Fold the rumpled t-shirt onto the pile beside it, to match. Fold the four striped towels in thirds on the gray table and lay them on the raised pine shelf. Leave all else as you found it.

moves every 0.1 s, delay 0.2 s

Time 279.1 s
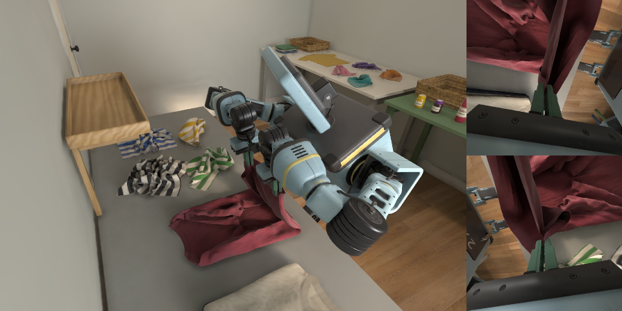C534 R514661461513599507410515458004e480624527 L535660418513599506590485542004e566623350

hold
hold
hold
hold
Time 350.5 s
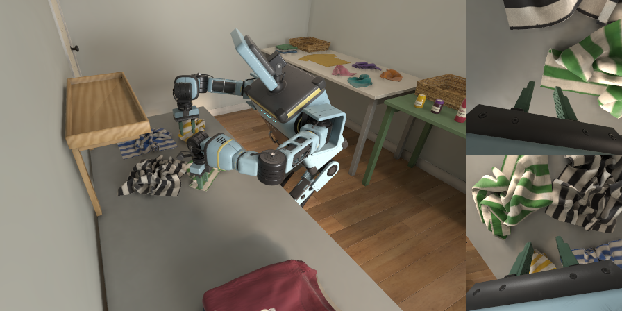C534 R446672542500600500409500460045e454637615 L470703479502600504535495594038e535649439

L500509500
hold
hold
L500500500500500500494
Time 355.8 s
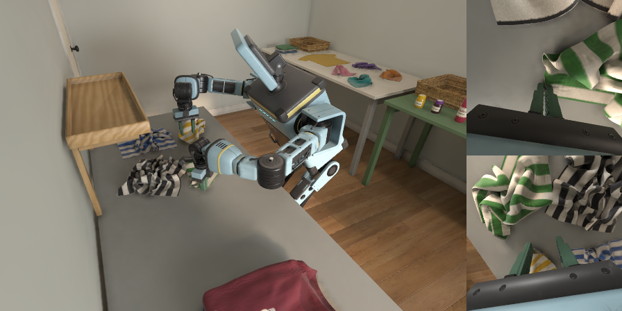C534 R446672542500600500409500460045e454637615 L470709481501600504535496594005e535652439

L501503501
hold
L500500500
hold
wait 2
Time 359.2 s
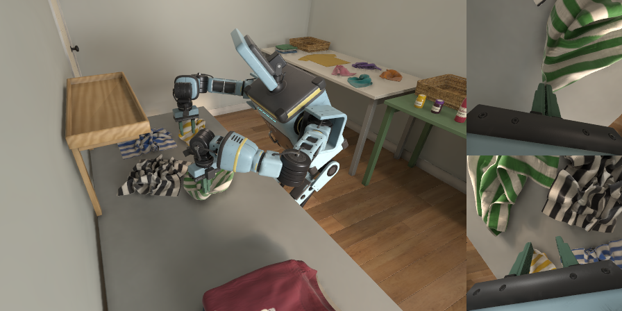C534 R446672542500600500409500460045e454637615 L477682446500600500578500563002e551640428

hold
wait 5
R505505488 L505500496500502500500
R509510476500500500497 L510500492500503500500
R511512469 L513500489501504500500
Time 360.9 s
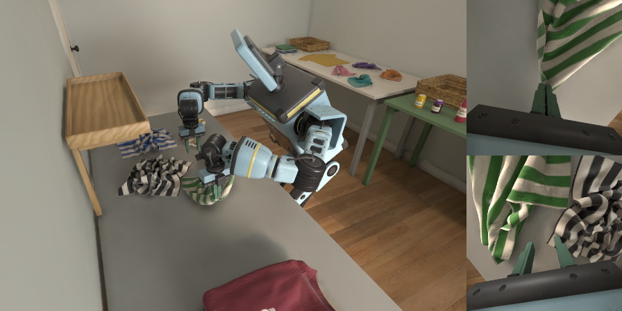C534 R456683515500600501408500460039e457641590 L489682438500600500585500553002e563641423

R510511473 L511500491500504500500
R506506483 L507500494
R502502494
hold
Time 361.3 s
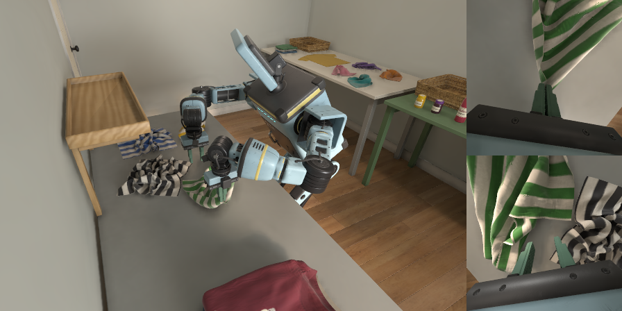C534 R460687504500600501409500460039e461643580 L493683434500600500587500549002e568641422

hold
hold
hold
hold
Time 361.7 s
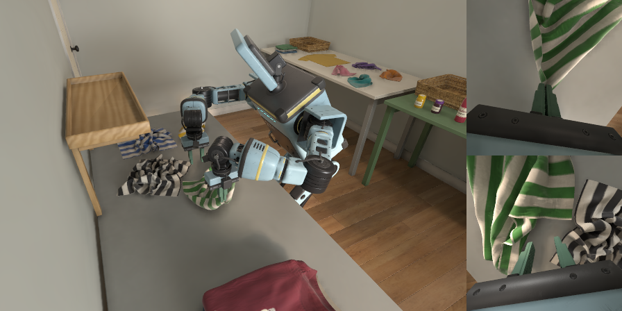C534 R460687504500600500408500460039e461643580 L493683434500600500587500549002e568641422

hold
hold
hold
hold
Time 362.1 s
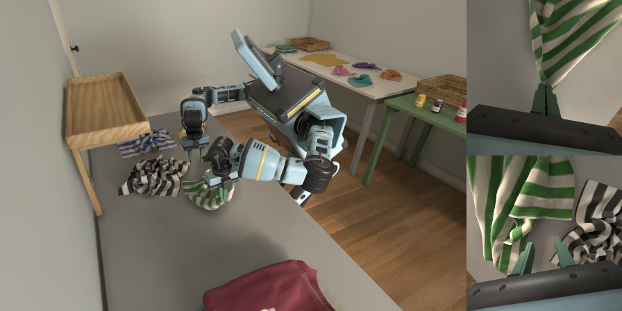C534 R460687504500600500409500460039e461643580 L493683434500600500587500549002e568641422

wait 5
B500503500
B499509499
L501500499 B498516499
B497522498
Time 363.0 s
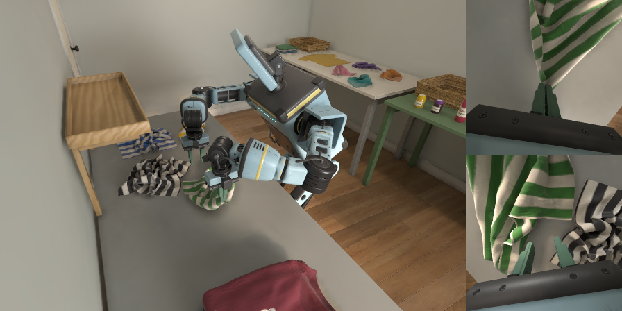C534 R460687504500600500408500460039e462643579 L494682434500600500587500549002e568641420

B497527498
B497531498
B497534498
B496535497
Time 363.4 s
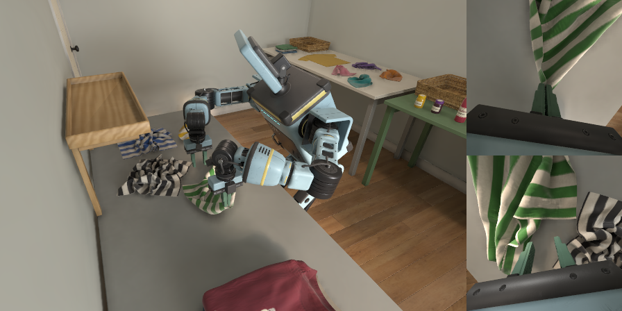C534 R465687496500600500408500460039e468643570 L498682426500600500588500548002e573641411

B496534497
B497531497
B497528498
B497524498
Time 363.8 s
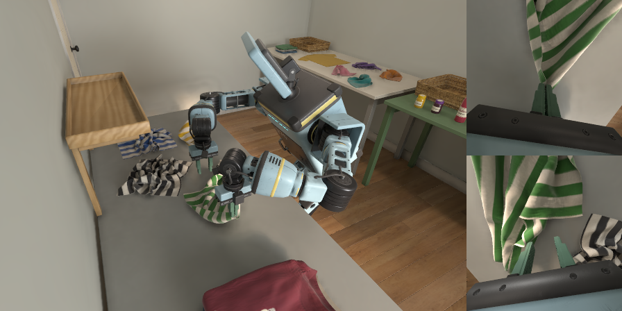C534 R472687484500600500408500461039e476643558 L505682413500600500588500547002e580641398

B498518499
B499511499
hold
hold
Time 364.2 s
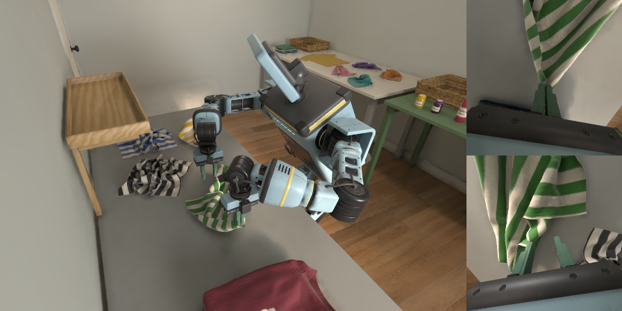C534 R477687476500600501408500461039e480643551 L509682405500600500588500547002e583641391

hold
hold
hold
hold
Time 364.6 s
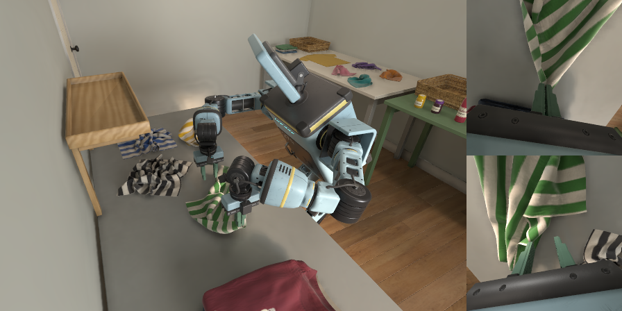C534 R477687476500600500408500461039e480643552 L509682406500600500588500547002e583641391

hold
hold
hold
hold
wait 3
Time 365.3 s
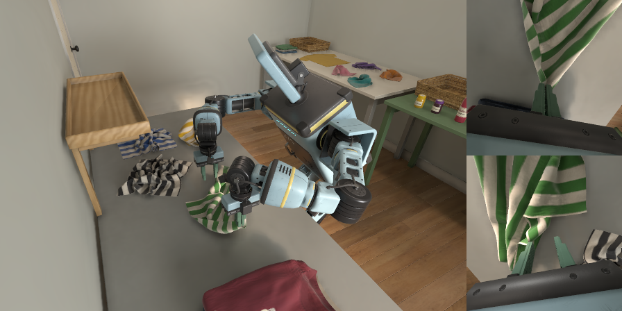C534 R477687476500600500408500461039e480643551 L509682406500600500588500547002e583641391

hold
R500500501 L500500501
R500500502 L500500502 B501501500
R500500503 L500500503 B501502500
R499500504 L499500504 B501504500
R499500505 L500500505 B502505500
R500500506 L500500506 B502506500
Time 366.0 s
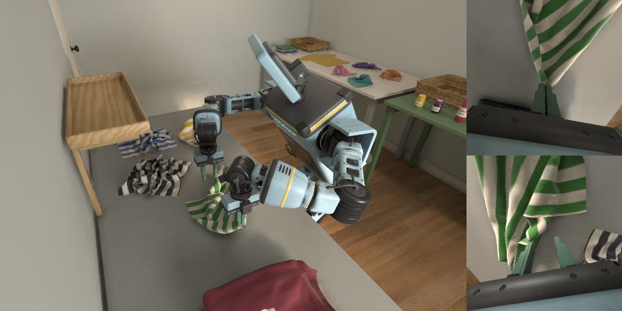C534 R476687476500600500408500461039e479643552 L509682406500600500588500547002e583641390

R500500506 L499501507 B502507500
R499500508 L499500509 B503508500
R500500509 L500499509 B503508500
R499501510 L499500510 B503509500
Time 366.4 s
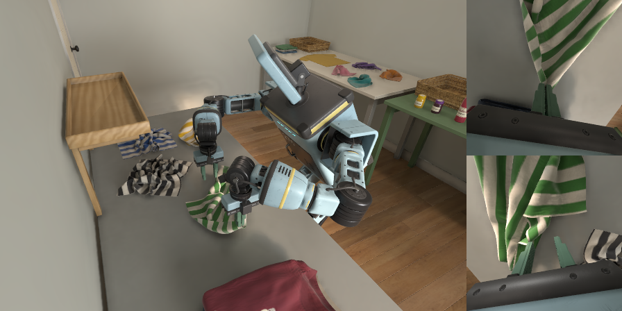C534 R477687476500600500408500461039e478643552 L509682406500600500588500547002e582641388

R499500512 L500500511 B504510500
R499500512 L500500512 B504511500
R499500512 L499500512 B504512500
R499500513 L499500513 B504513500
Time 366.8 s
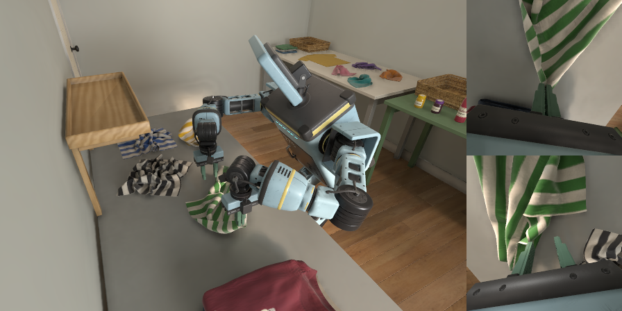C534 R476687476500600500408500461039e477644552 L509682406500600500588500547002e581641384

R499499514 L500500514 B505514500
R499500515 L499500515 B505514500
R499500515 L499500515 B505514499
R499500516 L499500516 B506515499
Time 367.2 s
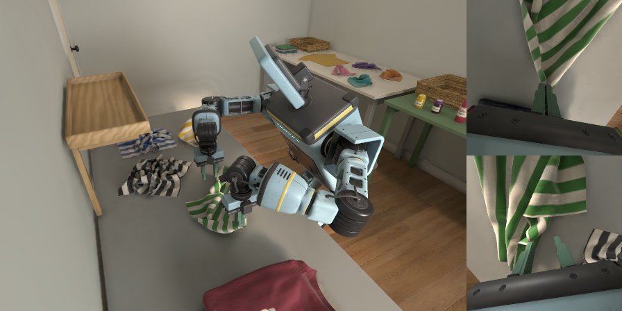C534 R477687476500600500408500461039e476645552 L509682406500600500588500547002e579641378

R499500516 L499500517 B506516500
R498500516e497497517 L499500516e494496504 B505516500
R499500517 L500500516 B505516500
R499499518 L500499518 B506516500
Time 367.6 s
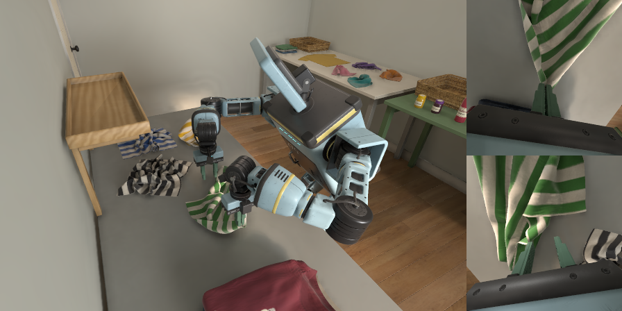C534 R476688476500600500408500461039e475645552 L509683406500600500588500547002e577641372

R499500517 L499500518 B506516500
R498501516 L498501517 B506516500
R499500517 L499500517 B506516500
R499499518 L500500517 B506516500
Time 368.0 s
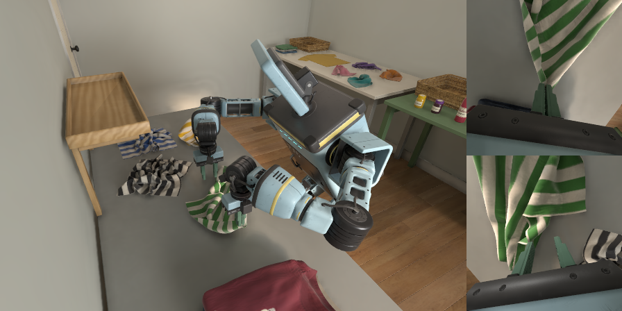C534 R476688476500600500408500462039e475645552 L509682406500600500588500547002e573640367

R499500517 L499500517 B506516500
R499501517 L499500517 B505516500
R499500516 L499500516 B505516500
R499500516 L500500516 B505515500
